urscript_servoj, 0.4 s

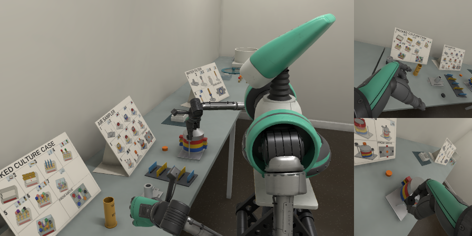R joints -12 66 6 123 29 -102 94, 364 -458 127, -3 -1 -100, 30 -95 0, 10, tips 15 30 124, 15 64 124, 7 45 62, -10 43 56, -22 42 51. L joints -6 27 36 122 86 -86 21, 376 284 242, 0 -82 -57, -100 1 -1, 68, tips 15 9 124, 15 -103 125, 6 -44 74, -10 -40 66, -21 -39 60. Torso joints 348. Base. Camera 155 1067 828, 17 -92 -36, -98 -17 -1
servoj([-0.2045, 1.1529, 0.1098, 2.1447, 0.5087, -1.7744, 1.6337]) # right
rq_move(228) # right
set_thumb([0.015, 0.030, 0.124]) # right
set_index([0.015, 0.064, 0.124]) # right
set_middle([0.007, 0.045, 0.062]) # right
set_ring([-0.010, 0.043, 0.056]) # right
set_little([-0.022, 0.042, 0.051]) # right
servoj([-0.1107, 0.4640, 0.6221, 2.1290, 1.4994, -1.5021, 0.3668]) # left
rq_move(75) # left
set_thumb([0.015, 0.009, 0.124]) # left
set_index([0.015, -0.103, 0.125]) # left
set_middle([0.006, -0.044, 0.074]) # left
set_ring([-0.010, -0.040, 0.066]) # left
set_little([-0.021, -0.039, 0.060]) # left
set_torso([0.348])
set_base([0.000, 0.000, 0.0000])

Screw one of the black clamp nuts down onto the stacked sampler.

servoj([-0.1867, 1.1536, 0.0956, 2.1366, 0.5029, -1.7728, 1.6408]) # right
rq_move(230) # right
set_thumb([0.015, 0.030, 0.123]) # right
set_index([0.015, 0.065, 0.124]) # right
servoj([-0.1086, 0.4650, 0.6189, 2.1269, 1.4977, -1.5009, 0.3675]) # left
rq_move(76) # left
set_thumb([0.015, 0.010, 0.124]) # left
set_middle([0.006, -0.044, 0.073]) # left
set_little([-0.022, -0.039, 0.060]) # left
